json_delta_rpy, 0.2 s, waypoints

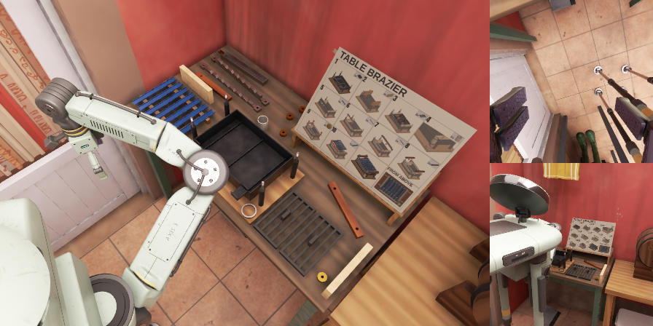R 296 424 222, 0 0 -100, -5 -100 0, 109. Base. Camera 415 -224 1022, 25 48 -84, 89 -46 0

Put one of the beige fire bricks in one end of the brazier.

{"arm": {"position": {"x": 66.2, "y": -17.1, "z": -4.0}, "rotation": {"roll": 0.0, "pitch": 0.0, "yaw": -16.9}, "grip": 0.43}}
